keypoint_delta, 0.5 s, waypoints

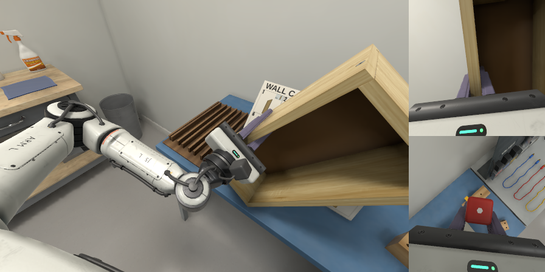R 631 166 241, 42 91 4, 1 4 -100, 42. L 164 238 324, 71 -15 68, 65 52 -56, 17. Base. Camera 504, 0 68 74, 100 0 0

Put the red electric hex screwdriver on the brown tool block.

R591570506511502457485498479 L438553553475478522493510506 B500500500
